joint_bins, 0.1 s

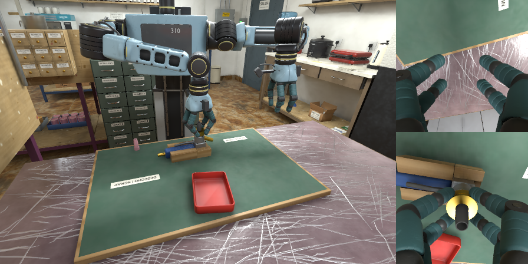R joints 89 -6 -100 83 -89 78 152, 373 127 107, -1 2 -100, -46 89 2, 16, tips 19 -16 129, 19 16 130, -19 16 130, -19 -16 130. L joints 133 91 -126 123 89 -98 32, 368 393 200, 0 8 -100, -100 0 0, 41, tips 19 29 131, 19 -29 131, -19 -29 131, -19 29 131. Torso joints 682. Base. Camera 1004 107 435, -88 2 -47, 2 100 1

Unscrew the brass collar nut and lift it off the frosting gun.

128 128 128 128 128 128 128 0 128 123 132 128 134 135 128 134 135 128 122 135 128 128 128 128 128 128 128 96 128 128 128 128 128 128 128 128 128 128 128 128 128 128 128 128
